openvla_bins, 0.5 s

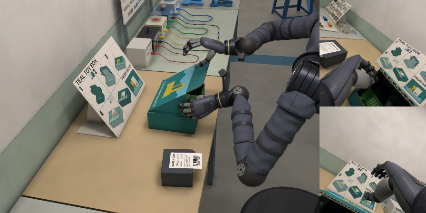R 128 -190 1392, -73 55 41, -68 -65 -33, 56, tips 15 11 125, 21 83 125, 4 83 125, -13 82 122, -28 85 109. L 97 -12 1389, -63 -2 78, 70 -46 55, 7, tips 17 -39 124, 21 -62 127, 3 -58 126, -13 -52 121, -28 -55 109. Base. Camera 966, -6 -80 -59

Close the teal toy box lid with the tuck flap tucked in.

131 146 116 142 121 123 150 128 128 128 128 128 128 128 128 128 128 128 128 128 128 128 128 132 128 133 135 137 175 126 154 128 128 107 127 129 105 127 128 103 129 127 103 128 128 128 128
